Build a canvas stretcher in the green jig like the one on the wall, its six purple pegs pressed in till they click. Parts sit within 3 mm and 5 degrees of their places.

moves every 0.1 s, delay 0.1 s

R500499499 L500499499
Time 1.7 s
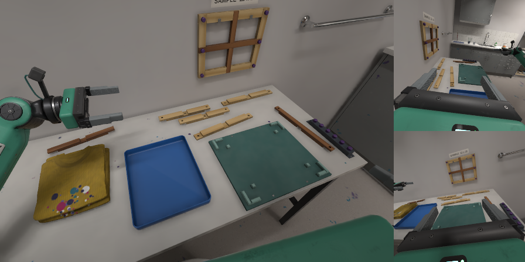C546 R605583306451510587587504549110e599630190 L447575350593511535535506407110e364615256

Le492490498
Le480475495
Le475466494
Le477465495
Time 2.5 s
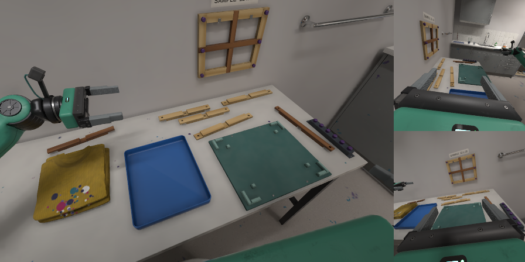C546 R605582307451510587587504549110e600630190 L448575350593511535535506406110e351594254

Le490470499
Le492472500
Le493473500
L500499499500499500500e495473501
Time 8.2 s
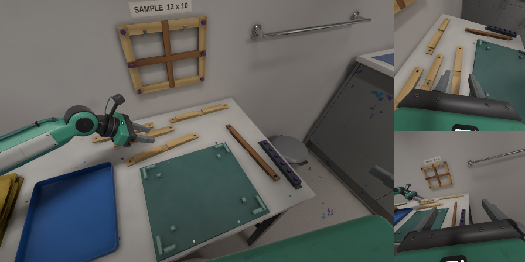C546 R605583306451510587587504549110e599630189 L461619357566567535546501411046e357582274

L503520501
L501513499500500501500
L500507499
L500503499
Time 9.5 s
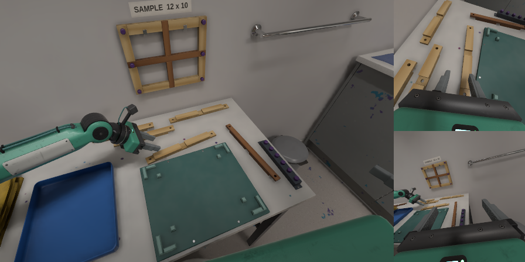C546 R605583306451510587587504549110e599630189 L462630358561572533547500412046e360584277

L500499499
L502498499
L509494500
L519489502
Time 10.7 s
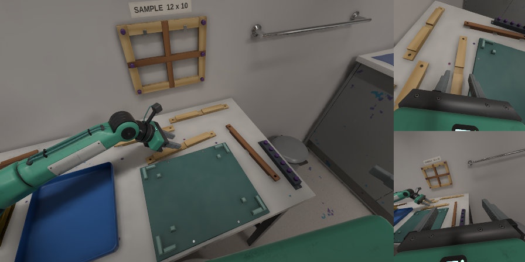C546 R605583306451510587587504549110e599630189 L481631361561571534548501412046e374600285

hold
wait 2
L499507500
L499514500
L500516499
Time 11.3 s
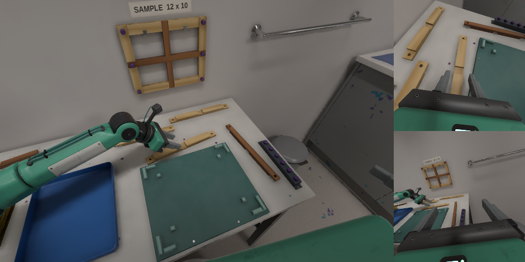C546 R605583306451510587587504549110e599630189 L481632361561571534548501412046e374601285

L500514498501500501500
L500510499
L500507499500500500500
hold
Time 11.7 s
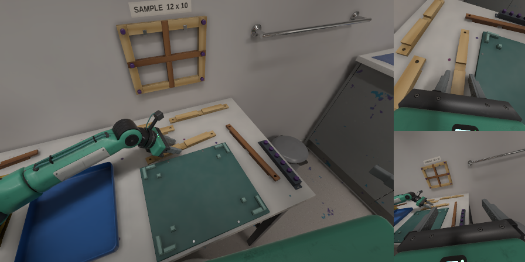C546 R605583306451510587587504549110e599630189 L481638361561572535548502412046e375603284

L499501499
L499499499500500500460
L499499499500500500460
L500499499500500500460
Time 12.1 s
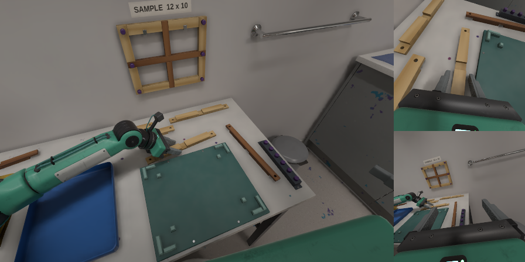C546 R605583306451510587587504549110e599630189 L481640361561572534548501412040e375604283

hold
hold
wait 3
L500488499
L500477497500501500500
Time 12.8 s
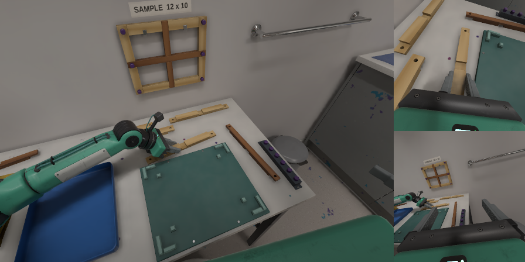C546 R605583306451510587587504549110e599630189 L481640361561572534548501412029e375604283

L502469490500503500500e495485505
L506468481500506500500e493485503
L509479469500508500500e493492498
L511492462500508500500e492499493
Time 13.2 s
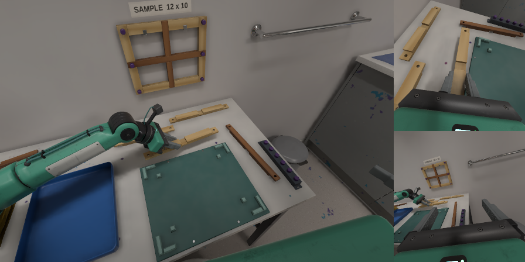C546 R605583306451510587587504549110e599630189 L482628357562572531544501410029e373599285

L509505466500506500500
L507512476500504500500
L504512487
L501509495
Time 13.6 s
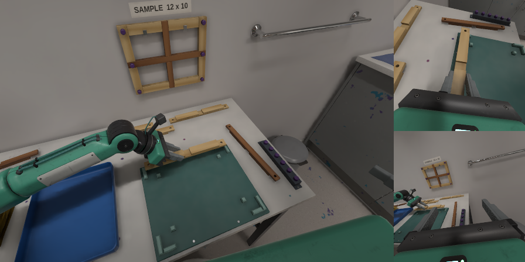C546 R605583306451510587587504549110e599630190 L486629343564572526536502407029e371600282

L500504499
L499501499
hold
L500499499
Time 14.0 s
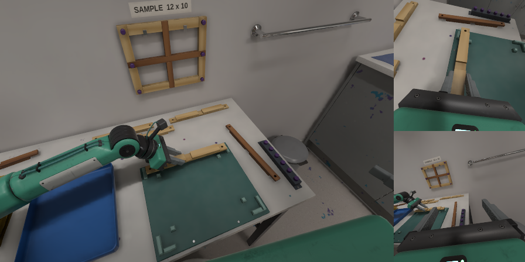C546 R605583306451510587587504549110e599630189 L487632342565572525535501406029e371602281

hold
hold
hold
L499503499500500499500
L499507499
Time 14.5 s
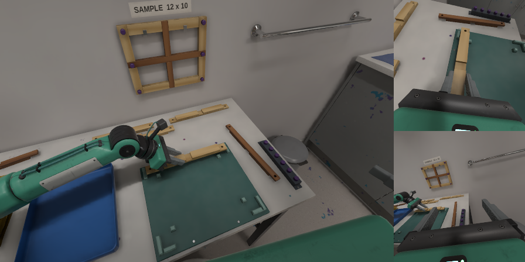C546 R605583306451510587587504549110e599630189 L487632342565572525535501406029e371602281

L500508499
L500507499
L500506499
L499506499
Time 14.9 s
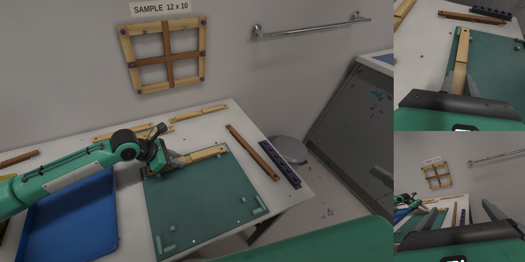C546 R605583306451510587587504549110e599630189 L486636342565571525535501406029e372604280

L500504500
L500502499
hold
hold
L500500499500500499514
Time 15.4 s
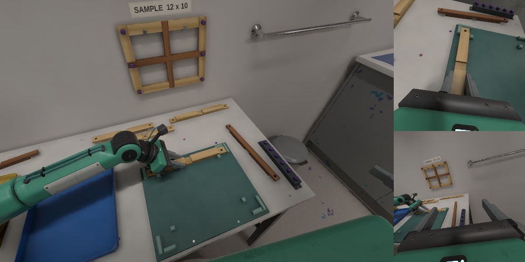C546 R605583307451510587587504549110e599630190 L487637342565572525535501406029e372605279

L500499499
hold
hold
hold
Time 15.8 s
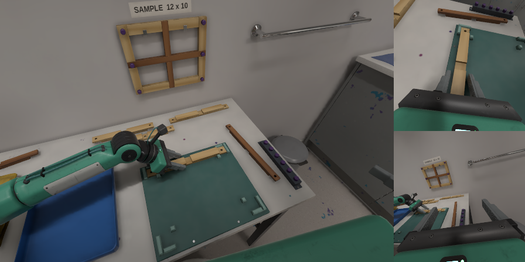C546 R605583306451510587587504549110e599630190 L487637342566571525535501406043e372605279

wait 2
L500486503
L501474508500500500503e501486512
L505474522e508485519
L508480536501500499500e516489523
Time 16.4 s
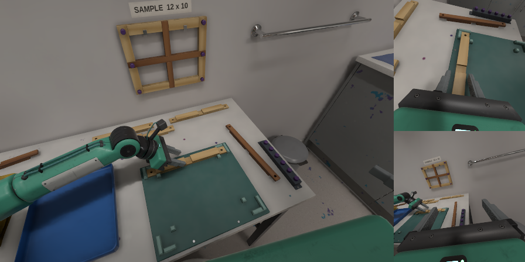C546 R605583306451510587587504549110e599630190 L487632344566571525535500406046e372602281

L509489545501500498500
L510495549501500498500
L510498549501499498500
L510498549502499498500
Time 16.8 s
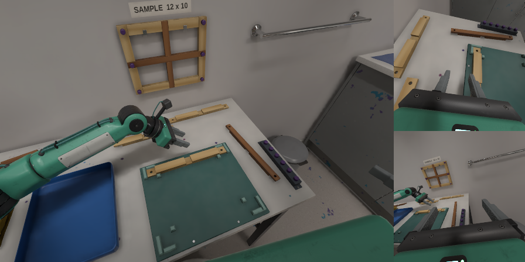C546 R605583306451510587587504549110e599630189 L491627362567570525535500406046e381599291

L510499549502499498500e531496522
L510499550502499498500e534494523
L509499550502499498500
L509500549
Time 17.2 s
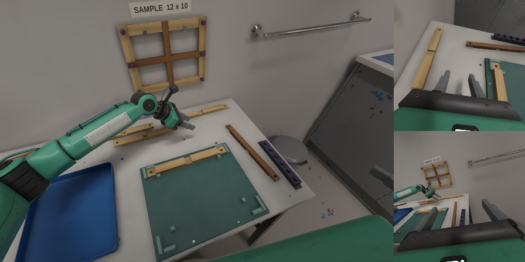C546 R605583306451510587587504549110e599630189 L496626384569567527536501407046e395598301

L509502545501499499500
L507505538501499498500
L504509525
L502512513
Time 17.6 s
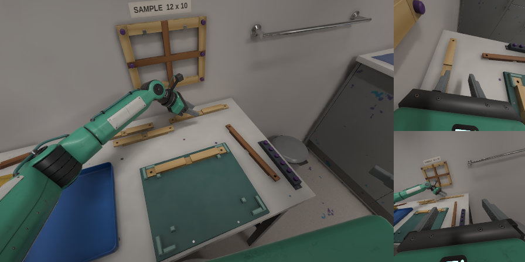C546 R605583306451510587587504549110e599630189 L500628404571565527536500407046e412596309

L500511504
L499508500
hold
hold
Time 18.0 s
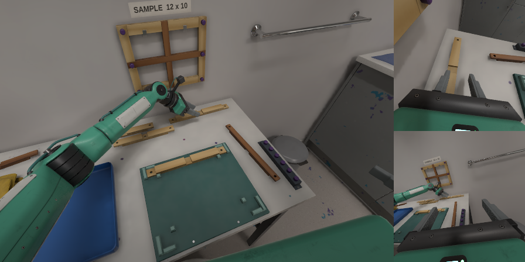C546 R605583306451510587587504549110e599630189 L500633408571565528536500407046e418597310

hold
L497503505501500501508
L494508510
L495511508500499500500
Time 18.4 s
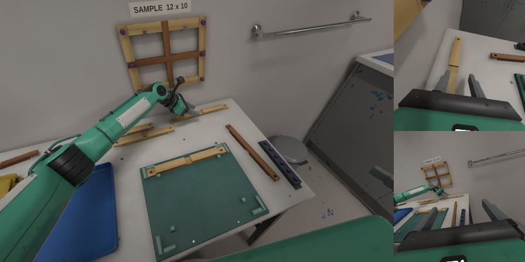C546 R605583306451510587587504549110e599630189 L500634409570565528537501407053e419597310

L497511504500499500500
L498509501
L499507499
hold
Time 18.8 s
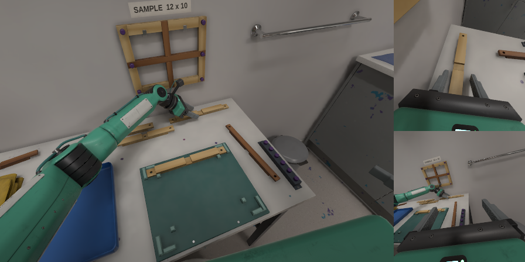C546 R605583306451510587587504549110e599630189 L499638411570565529537501407054e422597310

L499500499
L499499499500500500460
L499499499500500500460
L499499499500500500460
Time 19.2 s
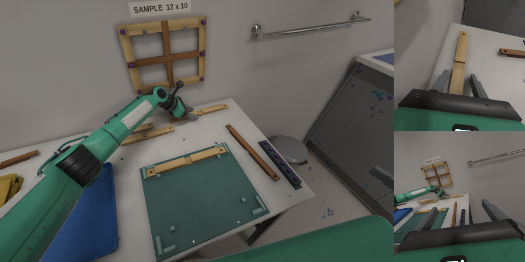C546 R605583306451510587587504549110e599630189 L499640411570565529537501407054e423598310

L499498499500500500467
hold
hold
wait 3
L500490499
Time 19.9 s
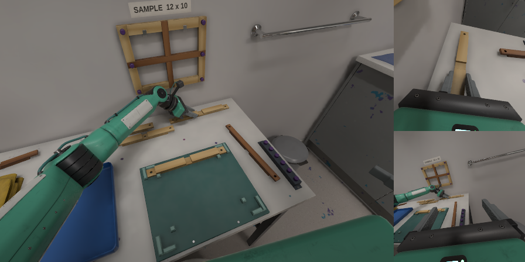C546 R605583306451510587587504549110e599630189 L499640411570566529537501407029e423598310

L500480499e494490503
L499472498e490486504
L499469498
L500473499
